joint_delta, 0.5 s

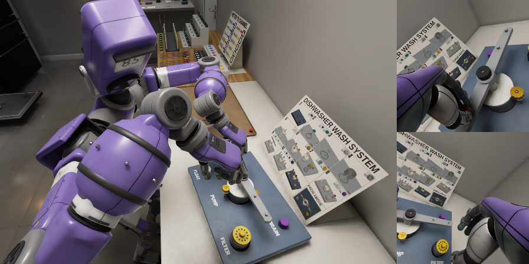R joints 152 70 -83 125 91 -94 56, 421 -238 331, 0 0 -100, 100 0 0, 39, tips 15 20 125, 24 74 126, 6 74 126, -10 40 66. L joints 122 26 -87 120 59 -88 82, 472 -17 163, 0 1 -100, -98 20 0, 10, tips 15 -33 124, 23 -57 125, 6 -59 125, -10 -43 56. Torso joints 408. Base. Camera 402 -534 730, -8 74 -66, 99 10 -1

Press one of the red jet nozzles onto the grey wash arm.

R501499500499500499500501t500500500i500500500r500500500 L495509498512485508508490t501483494i499507498m500508496r500500500 B500500500
